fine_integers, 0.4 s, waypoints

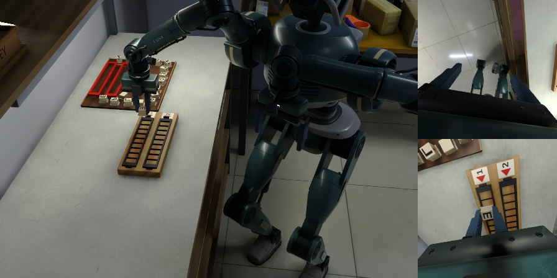R 371 -400 921, 1 0 -100, -51 86 -1, 24. L 398 121 1069, 0 0 -100, 0 -100 0, 110. Base. Camera 1226 565 1790, -61 -49 -62, -62 78 -1
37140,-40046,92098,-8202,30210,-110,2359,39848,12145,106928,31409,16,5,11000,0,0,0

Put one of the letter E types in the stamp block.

37437,-39790,90753,-8202,30210,-110,1248,39837,12135,106903,31408,20,2,11000,11,-21,3
